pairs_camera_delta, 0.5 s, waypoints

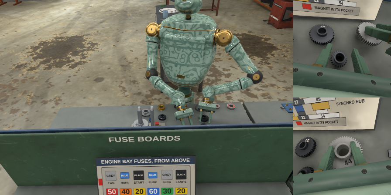R 265 196 1312, 27 92 -29, -96 22 -18, 39. L 378 155 1362, -23 94 -27, -95 -16 26, 47. Base. Camera 1018, -5 -80 -60

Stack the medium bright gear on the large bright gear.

R: position x=-88 y=-148 z=-96 rotation rx=-0.2 ry=+5.6 rz=+3.8 grip=-10 | L: position x=+0 y=-1 z=+0 | base forward=+0 left=+0 turn_left=+0.0
